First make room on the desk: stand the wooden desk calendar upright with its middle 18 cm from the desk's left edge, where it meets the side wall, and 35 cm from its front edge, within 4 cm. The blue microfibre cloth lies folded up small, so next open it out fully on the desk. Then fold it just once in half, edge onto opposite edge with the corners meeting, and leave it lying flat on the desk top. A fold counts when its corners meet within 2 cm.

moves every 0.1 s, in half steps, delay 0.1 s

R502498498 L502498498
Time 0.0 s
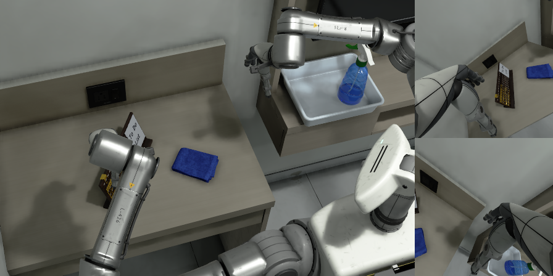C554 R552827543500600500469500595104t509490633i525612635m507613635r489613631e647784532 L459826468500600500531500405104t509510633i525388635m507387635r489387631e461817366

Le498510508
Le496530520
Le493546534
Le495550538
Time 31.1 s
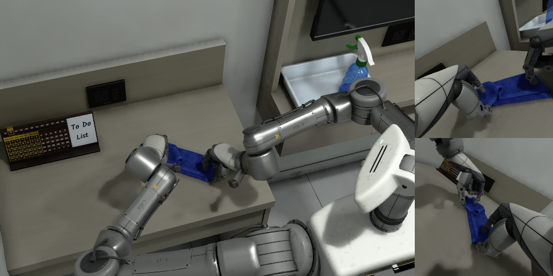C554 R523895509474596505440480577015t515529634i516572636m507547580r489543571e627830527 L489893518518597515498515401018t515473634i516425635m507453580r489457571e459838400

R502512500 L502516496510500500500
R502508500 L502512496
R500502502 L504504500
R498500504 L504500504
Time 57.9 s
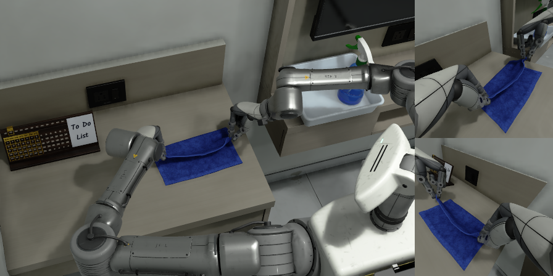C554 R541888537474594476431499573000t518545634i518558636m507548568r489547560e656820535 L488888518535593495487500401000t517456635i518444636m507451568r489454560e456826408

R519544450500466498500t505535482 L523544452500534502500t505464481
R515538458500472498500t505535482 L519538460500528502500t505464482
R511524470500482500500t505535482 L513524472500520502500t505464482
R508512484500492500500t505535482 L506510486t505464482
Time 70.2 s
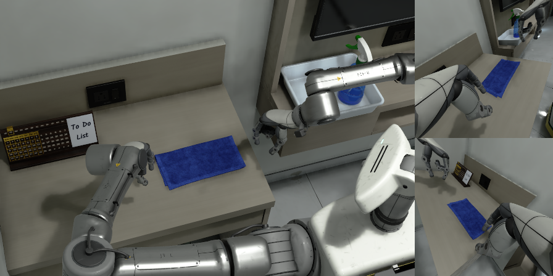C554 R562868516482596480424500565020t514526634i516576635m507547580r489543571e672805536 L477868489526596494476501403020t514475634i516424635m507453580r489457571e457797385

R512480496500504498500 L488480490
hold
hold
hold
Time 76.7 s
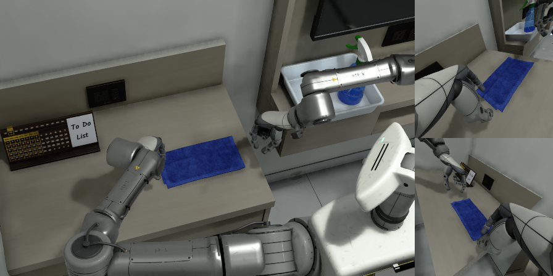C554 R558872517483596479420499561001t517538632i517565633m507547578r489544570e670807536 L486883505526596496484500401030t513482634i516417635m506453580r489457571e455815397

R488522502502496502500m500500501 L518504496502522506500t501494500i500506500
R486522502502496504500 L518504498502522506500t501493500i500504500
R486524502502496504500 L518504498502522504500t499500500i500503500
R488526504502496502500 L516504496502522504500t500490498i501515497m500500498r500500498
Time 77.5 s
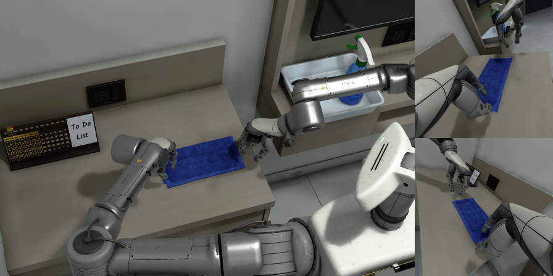C554 R551883518480596480417494555015t515529634i516572635m507547580r489544572e665815535 L493886504517598492452501412012t515470634i517431635m506453580r489457571e455819402

R490520504508498512500 L518512494510520502500t500500501i499498501m501500500r501500500
R492530504508500512500 L516520494510516500500t499505502m500500501r500500501
R496540502506500510500 L512528496508512500500
R498542500 L508532498504508500500e504522512
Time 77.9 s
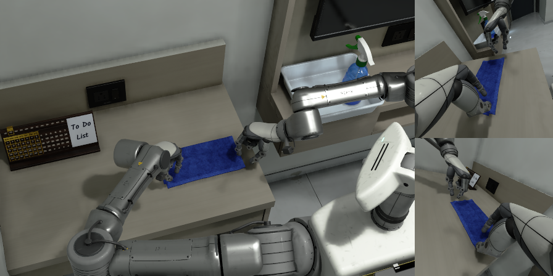C554 R549888520473595485417485554015t515529634i516572635m507547580r489544572e666822535 L496889504516599496442506419006t516466634i517434635m507453580r490457571e455822402

R500538500 L504528500e504518514
R502522498 L502516498
hold
R504498498 L502498498
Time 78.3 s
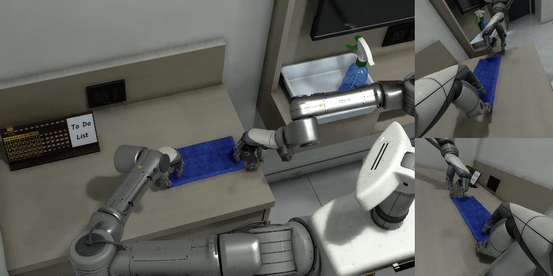C554 R548896520471595485417483554015t515529634i516572635m507547580r489544572e666828533 L496895504516599498439508421011t515469634i516430636m507453580r489456572e456825403

hold
R502500500
R502506500502498502500 L502502500502500498500
R502514500502496502500 L500506500504502496500
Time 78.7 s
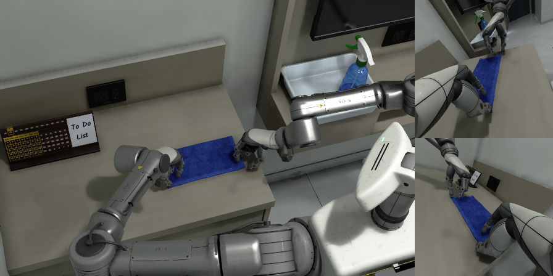C554 R548896520471595486417483554015t515529634i516572635m507547580r489544572e666829533 L496895504516599498439508421011t515469634i516430636m507453580r489456572e456825403

R502514500 L500508498504502496500
R500508500 L502508498504500498500
R496502500 L502508498
R494500502498500496500 L502506498
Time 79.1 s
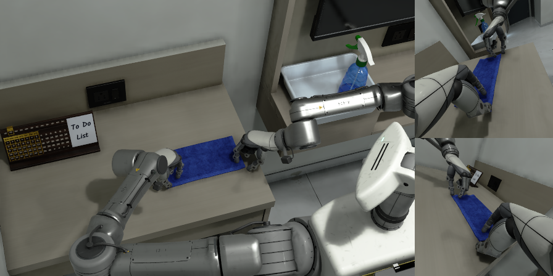C554 R548898520471594486417482552015t515528634i516572635m507547580r489544572e666830533 L496898504518598501439512422011t515469634i516430636m507453580r489456572e456827402

R492500504494500492500 L502504498
R492500506492500488500 L502502498
R494500504492500488500 L502502498502500498500
R496498502492500488500
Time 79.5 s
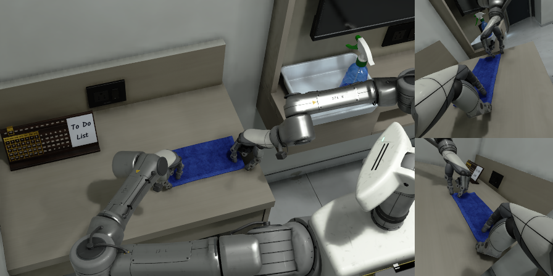C554 R547899521476595482416488553015t515528634i516572635m507547580r489544572e661826534 L496899504518598501439512422011t515469634i516430636m507453580r489456572e456828402

L502500498500500500500t500501500
hold
R502498500500500500500
hold
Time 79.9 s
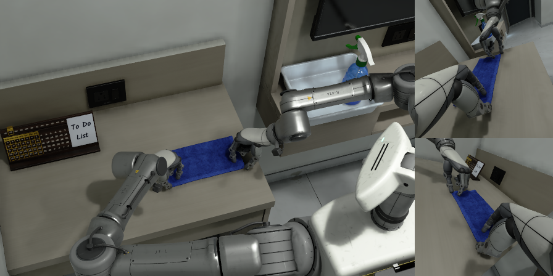C554 R546899521481596479415495553015t515528634i516572635m507547580r489544572e658822534 L496899504519598501439512422011t515469634i516430636m507453580r489456572e456828402

hold
R502498498498498496500t501503500i500499500 L504500500t500499500i500503500
R500496500496498492500t501506500i500496500 L506500504t501496500i501506500
Re484484502 L506500504i501506500
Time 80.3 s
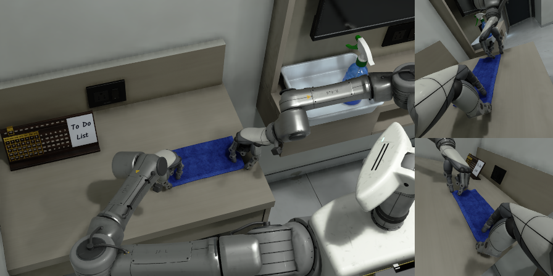C554 R546899522484596478415497552014t515530634i516572635m507547580r489544572e657822534 L496899504518598501439512422010t515469634i516432636m507453580r489456572e456828402

R502498500498500498500t501505500i500496500 L506500504t501496500i501506500
Rt500504500i500495500 L508500504t500496500i500506500
Rt500504500 L508500504i500506500
Rt501504500i501495500 L508498504t501497500i501506499
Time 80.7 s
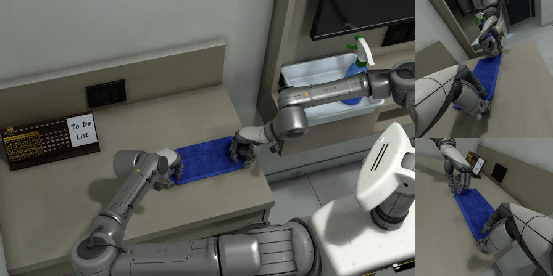C554 R546898522485596477415500552006t516535634i517567635m507547580r489544572e656819535 L497899505519598501439512422002t516464634i517438636m507453580r489456572e457829403

Rt501504500i501495500 Lt501496500i501506499
Rt501504500i501495500 L506496502i501505499
Rt500504500i500495500 L506494502t501496500
R502496498t500504500i500495500 Lt501495500i501505499
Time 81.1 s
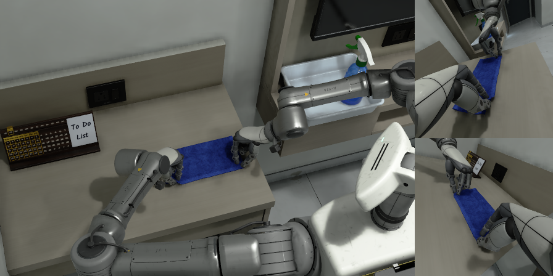C554 R546898522485596477415500552000t517541634i518560636m507547580r489544572e656819535 L498899506519598501439512422000t517461635i518444636m506453580r489456572e457829404

Rt501504500i501495500 Lt501494500
R502496498t501504500i501495499 L502496498t501493499
R502496498t501505500i501494498 Lt501494498
Rt501505500 Lt501490497i501509497m500500497r500500497
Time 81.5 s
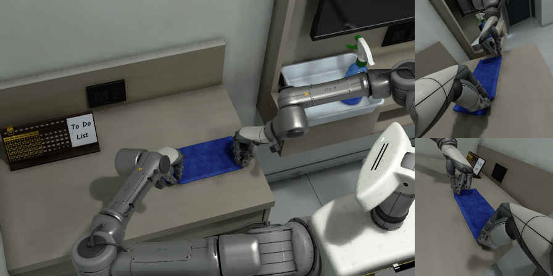C554 R546898522485596477415500552000t517544635i518556636m507547580r489544572e656819535 L498898506519598501439512422000t517460636i518444636m506453580r489456572e457829404

Ri500498499 Lt501489497i501510497
Rt501508497i501493498m500500499r500500498 Lt501489497m500500496r500500497
Rt501510496i501490497m500500496r500500497 Lt501489497m500500497r500500497
Rt501509497r500500497 Lt501489497m500500497r500500497
